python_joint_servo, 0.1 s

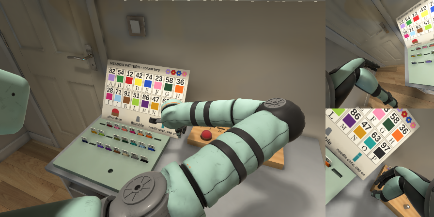R joints 86 98 -86 126 74 -81 122, 492 -390 88, 3 0 -100, 81 -59 3, 14, tips 13 26 105, 20 53 105, 6 52 105. L joints 149 70 -95 121 -115 103 -122, 447 123 344, 0 1 -100, -98 -19 0, 81, tips 13 10 103, 18 -89 104, 3 -90 105. Torso joints 163. Base. Camera -72 -242 639, 80 -12 -59, -18 -98 -5
right.servo_j([1.502, 1.715, -1.503, 2.202, 1.284, -1.414, 2.126])
right.gripper.move(0.014)
right.move_thumb(0.013, 0.026, 0.105)
right.move_index(0.020, 0.053, 0.105)
right.move_middle(0.006, 0.052, 0.105)
left.servo_j([2.594, 1.221, -1.653, 2.114, -1.999, 1.793, -2.137])
left.gripper.move(0.081)
left.move_thumb(0.013, 0.010, 0.103)
left.move_index(0.018, -0.089, 0.104)
left.move_middle(0.003, -0.090, 0.105)
torso.move(0.163)
base.move(0.000, 0.000, 0.000)

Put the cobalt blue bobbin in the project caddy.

right.servo_j([1.537, 1.593, -1.484, 2.252, 1.363, -1.586, 2.280])
right.move_index(0.020, 0.052, 0.105)
right.move_middle(0.005, 0.052, 0.106)
